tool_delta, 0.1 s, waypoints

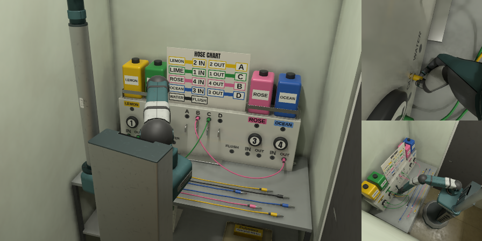R -117 997 1715, -45 47 76, 56 81 -17, 0, tips 14 39 122, 15 63 125, 6 45 63. Base. Camera 1072, 0 45 89, 100 -1 0

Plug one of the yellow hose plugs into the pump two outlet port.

R505498504500501500500t506532482i508463480m500500500 B500500500
